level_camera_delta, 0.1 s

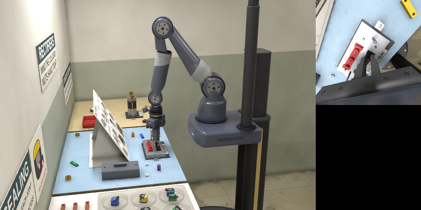R -26 714 1631, -1 100 0, 52 0 85, 15. Base. Camera 771, -1 31 95, 100 2 0

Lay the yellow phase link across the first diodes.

R501490501500500500517 B500500500
